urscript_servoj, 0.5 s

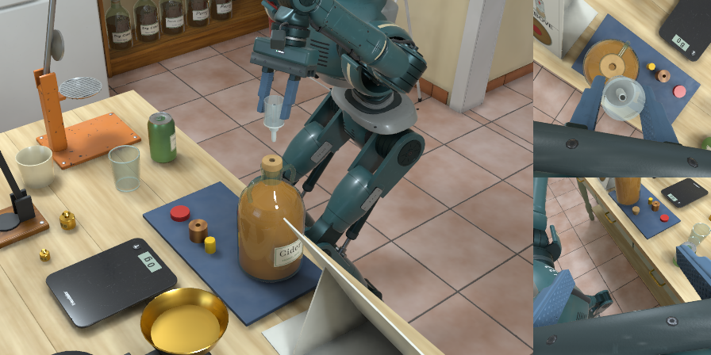R joints 114 40 -33 110 -58 92 18, 255 -86 462, 28 77 -57, 96 -24 14, 110. L joints 134 54 -95 62 -98 111 34, 492 495 362, 32 21 -92, 54 -84 -1, 37. Torso joints 274. Base. Camera 1032 1488 1054, -38 -71 -60, -89 46 1
servoj([1.9955, 0.7022, -0.5687, 1.9240, -1.0132, 1.5976, 0.3085]) # right
rq_move(0) # right
servoj([2.3311, 0.9477, -1.6541, 1.0772, -1.7032, 1.9408, 0.5858]) # left
rq_move(170) # left
set_torso([0.274])
set_base([0.000, 0.000, 0.0000])

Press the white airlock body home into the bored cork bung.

servoj([2.3098, 0.9204, -1.6633, 0.9754, -1.7289, 1.9087, 0.5150]) # left
rq_move(255) # left
set_base([0.000, 0.000, 0.0002])
